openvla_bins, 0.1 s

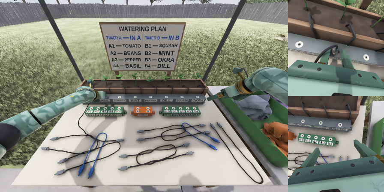R 420 1 546, -15 31 94, 94 -24 23, 110. L -307 -3 711, 0 2 100, 100 1 0, 34. Base. Head 0 43. Camera 573, 0 -73 -68

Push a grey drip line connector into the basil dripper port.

128 128 128 128 128 128 255 128 128 126 128 128 128 78 128 128 128 128 128
